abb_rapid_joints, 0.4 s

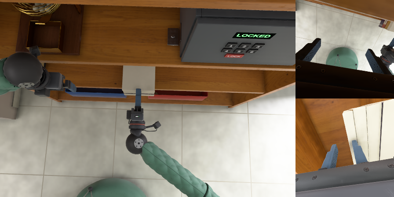R joints 12 37 -44 123 134 55 -14, 710 -162 619, 100 0 0, 0 0 -100, 36. L joints 82 42 -78 116 87 -99 73, 681 113 791, 0 0 -100, 0 -100 0, 110. Torso joints 431. Camera 520 -206 1550, 18 1 -98, 3 -100 0
T_ROB_R: MoveAbsJ [12.1,37.5,-43.9,123.1,134.3,54.8,-14.2], vmax, fine, tool0;
T_ROB_R: g_MoveTo 35.8;
T_ROB_L: MoveAbsJ [82.2,41.7,-77.9,115.7,87.4,-98.7,73.2], vmax, fine, tool0;
T_ROB_L: g_MoveTo 110.0;
Set_torso [430.9];

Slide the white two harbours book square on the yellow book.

T_ROB_R: MoveAbsJ [11.3,37.8,-43.9,124.2,133.8,55.2,-14.3], vmax, fine, tool0;
